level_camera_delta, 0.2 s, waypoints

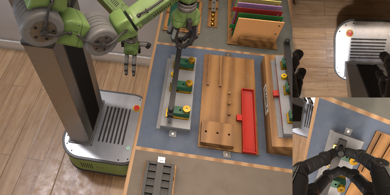R 122 739 739, 0 100 0, 98 0 19, 10, tips 18 -13 146, 18 13 146, -18 4 145, -18 -6 145. L -74 1090 955, 0 100 0, -16 0 -99, 126, tips 18 74 147, 18 -74 147, -18 -74 147, -18 74 147. Base. Camera 1692, -1 83 56, 100 1 0

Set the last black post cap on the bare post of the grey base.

R500503500500500500490t500517492i500474487m500477486r500523487 L500500500 B500500500
